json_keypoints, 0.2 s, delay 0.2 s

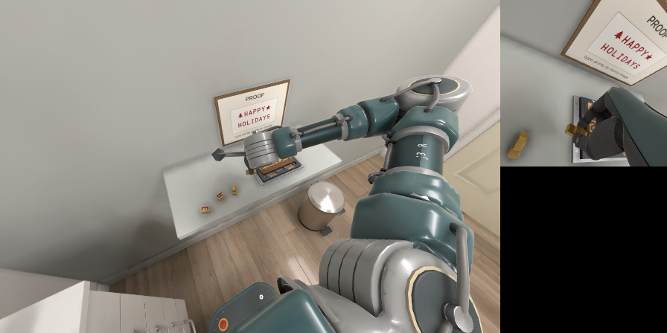R 449 -229 919, 0 0 -100, 90 -43 0, 0, tips 15 35 124, 16 57 125, 7 44 64, -10 41 57, -22 41 52. Camera 121 -42 1384, 56 -31 -77, -49 -87 0
{"arm": {"points": [449.2, -228.7, 1039.4, 440.2, -224.6, 919.4, 458.3, -233.2, 919.4], "thumb": [14.8, 35.4, 124.0], "index": [16.2, 56.6, 125.3], "middle": [6.6, 44.0, 63.7], "ring": [-9.7, 40.9, 57.2], "little": [-21.6, 40.7, 51.9]}}

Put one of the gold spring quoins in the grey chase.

{"arm": {"points": [431.2, -303.3, 1024.7, 420.8, -303.3, 904.8, 440.8, -304.6, 904.7], "thumb": [16.8, 47.4, 120.0], "index": [17.9, 45.4, 121.3], "middle": [6.6, 45.0, 62.5], "ring": [-10.6, 42.6, 55.6], "little": [-21.3, 40.8, 51.6]}}
